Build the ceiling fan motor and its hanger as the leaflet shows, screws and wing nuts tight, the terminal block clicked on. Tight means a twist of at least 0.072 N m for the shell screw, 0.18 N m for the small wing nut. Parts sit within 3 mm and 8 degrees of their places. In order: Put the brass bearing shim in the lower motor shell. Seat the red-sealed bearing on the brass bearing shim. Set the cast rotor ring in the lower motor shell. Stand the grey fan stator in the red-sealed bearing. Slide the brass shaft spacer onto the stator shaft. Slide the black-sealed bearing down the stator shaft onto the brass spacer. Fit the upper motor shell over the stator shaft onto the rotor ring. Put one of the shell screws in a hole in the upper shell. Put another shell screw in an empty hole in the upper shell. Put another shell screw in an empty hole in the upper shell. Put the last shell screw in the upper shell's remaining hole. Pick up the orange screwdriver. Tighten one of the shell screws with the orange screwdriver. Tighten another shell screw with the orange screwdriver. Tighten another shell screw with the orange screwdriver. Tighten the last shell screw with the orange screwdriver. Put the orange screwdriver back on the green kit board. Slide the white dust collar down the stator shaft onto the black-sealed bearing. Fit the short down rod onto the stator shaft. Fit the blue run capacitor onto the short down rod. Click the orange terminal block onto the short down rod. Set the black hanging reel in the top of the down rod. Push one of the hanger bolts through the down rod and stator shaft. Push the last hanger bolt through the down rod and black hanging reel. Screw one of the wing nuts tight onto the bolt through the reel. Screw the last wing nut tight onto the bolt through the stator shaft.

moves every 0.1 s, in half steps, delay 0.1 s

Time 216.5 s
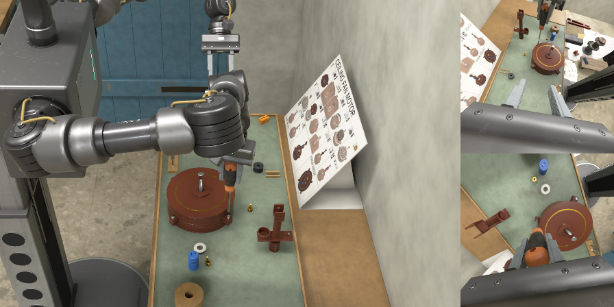C543 R511772516500600501400500502032e500677460 L503753598503571430400500495046e452717682

R500500500500378500500
R500498500500378500500
R500498500500378500500
R498498499500378500500e494478513
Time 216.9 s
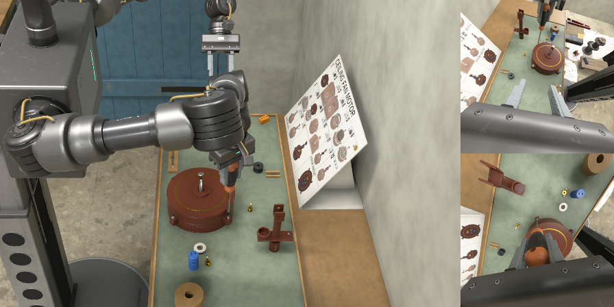C543 R511772516499600501435500424032e499674462 L503753598503571430400500495046e452717682

R498500499500380500500
R500498500500380500500
R500500500500378500500e492476512
R501500498500378500500
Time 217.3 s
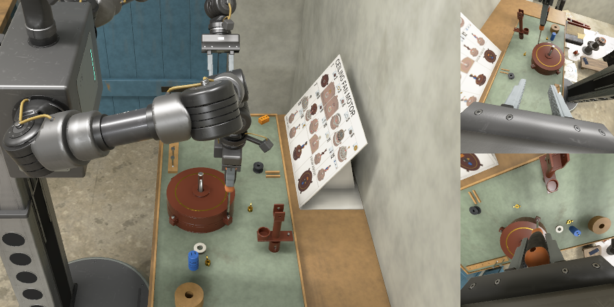C543 R511772516499600500519500402032e498670465 L503753598503571429400500495046e452717682

R501498498500378500500
R498498499500380500500
R498498499502378501500e490476511
R500500500502378501500
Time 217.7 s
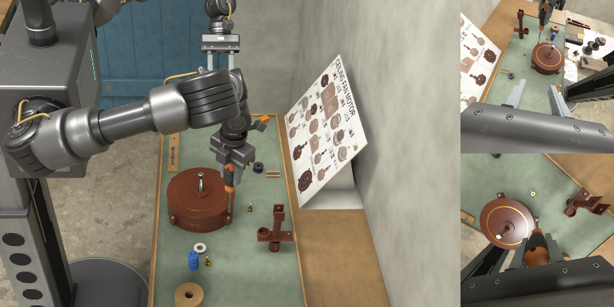C543 R511772516499600499589500454032e496665468 L503753598503571429400500495046e452717682

R500498500500380500500e495488509
R500500500500378500500e503506497
R501500498500380500500
R501500498500390500500
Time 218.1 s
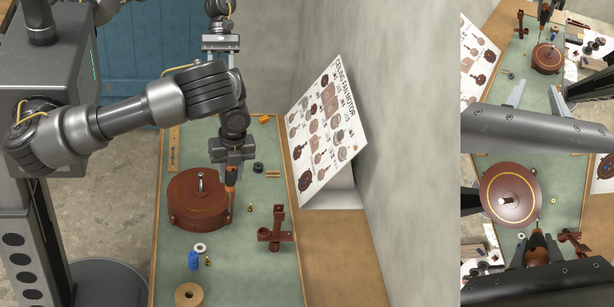C543 R511772516500600499592500540032e496665468 L503753598503571429400500495046e452717682

R498498499500406500500e501504496
R497498501500444500500
R500500500
hold
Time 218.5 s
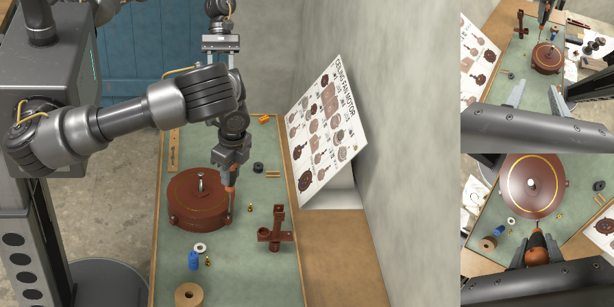C543 R511771516501600499557500582032e496665468 L503753598503571429400500495046e452717682

R500500500500500500500
R498500499
R498506499
R500512500500506500500
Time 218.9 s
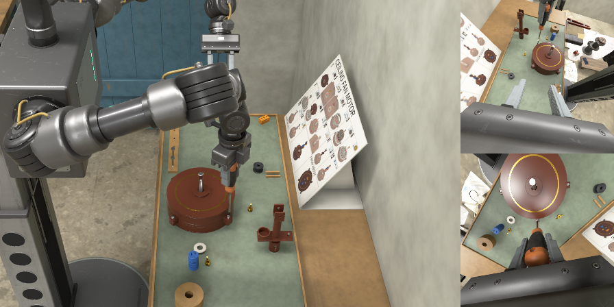C543 R511772516501600499557500582032e496665468 L503753598503571429400500495046e452717682

R500508500500538500500
R500504500500574500500
R500504500500600500500
R501504498500614500500
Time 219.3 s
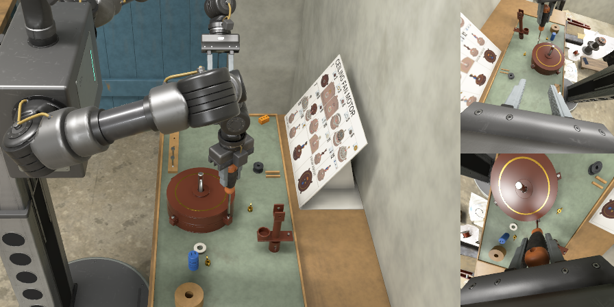C543 R511773516500600499588501548032e498669467 L503753598503571429400500495046e452717682

R501504498500620500500
R501504498500624500500
R500504500500624500500e506518487
R498504499500622500500
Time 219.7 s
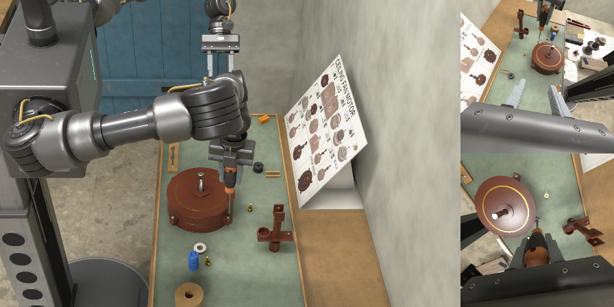C543 R511773516499600499592500462032e499673464 L503753598503571430400500495046e452717682

R498504499500622500500
R498504499500624500500
R500504500502622501500
R500504500502624501500e505522485
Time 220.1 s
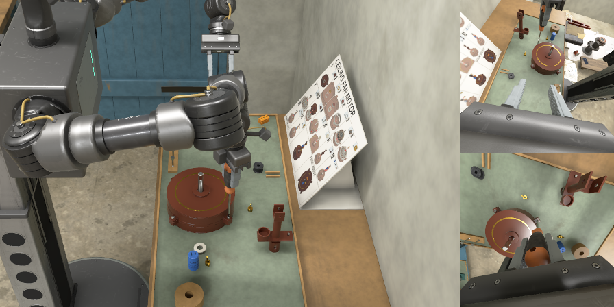C543 R511773516500600499529499404032e500678462 L503753598503571429400500495046e452717682

R500504500502624501500
R500504500502622501500
R500504500502624501500e501506496
R499504502502624501500e499496497
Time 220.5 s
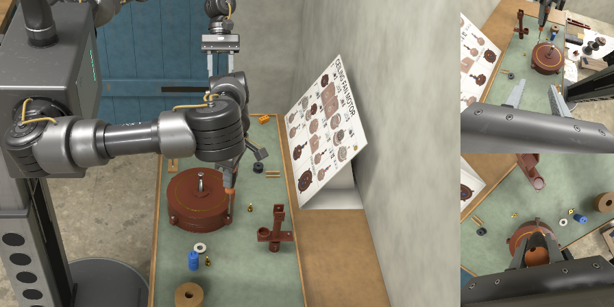C543 R511773515500600500443500418032e501681460 L503753598503571429400500495046e452717682

R499504502502622501500
R499504502502622501500e501504498
R499504502502622501500e499494496
R499504502502622501500
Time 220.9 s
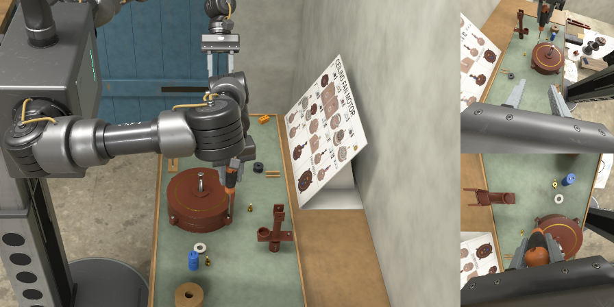C543 R511773515500600500400500493032e501680460 L503753598503571430400500495046e452717682

R499504502503612499500
R499502502503594499500
R500496500502556501500
R502490501502516501500
